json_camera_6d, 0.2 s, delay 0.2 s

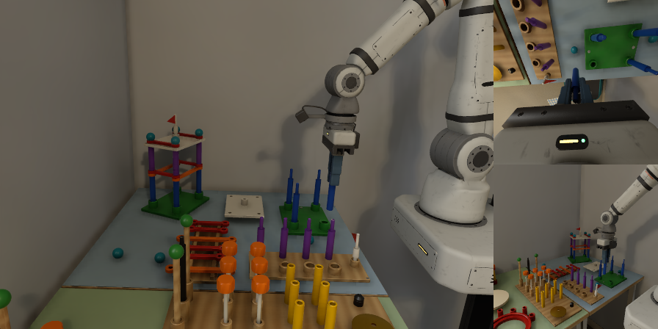R 204 33 849, -4 96 28, -1 -28 96, 15. Camera 433, 4 -96 -29
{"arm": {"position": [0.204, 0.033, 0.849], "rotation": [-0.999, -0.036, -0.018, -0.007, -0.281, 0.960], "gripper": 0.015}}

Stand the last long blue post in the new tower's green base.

{"arm": {"position": [0.208, 0.064, 0.917], "rotation": [-0.999, -0.036, -0.019, -0.007, -0.291, 0.957], "gripper": 0.000}}
